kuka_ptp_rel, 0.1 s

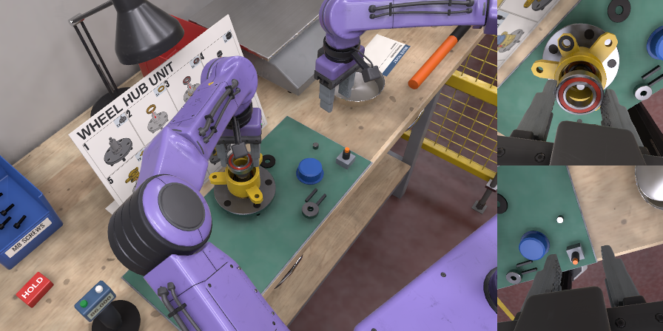R joints 119 39 60 89 -38 -97 64, 552 -207 159, 0 0 -100, 13 -99 0, 49. L joints 122 11 53 77 -26 -85 36, 552 44 147, 0 0 -100, -62 -79 0, 54. Torso joints 789. Base. Camera 40 319 888, 52 -30 -80, -57 -82 -7

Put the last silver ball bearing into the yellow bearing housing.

L: PTP_REL {A1 -0.66, A2 -0.18, A3 -0.45, A4 0.10, A5 -0.73, A6 1.13, A7 -0.31}
L: GRIP(43.7)
